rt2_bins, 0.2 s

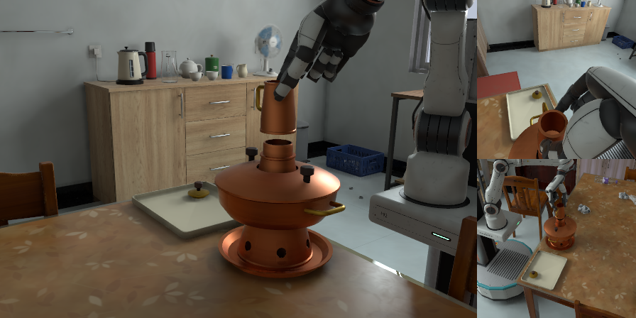R 601 13 1082, 41 -31 -86, -60 -80 0, 29, tips 22 33 176, 21 102 178, 9 64 89, -15 61 80, -31 59 72. Base. Camera 1149 654 1181, -56 -79 -26, -82 58 1

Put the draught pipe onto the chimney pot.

0 128 131 123 129 128 128 230 128 128 128 128 128 128 128 128 128 128 128 128 128 128 128 128 128 128
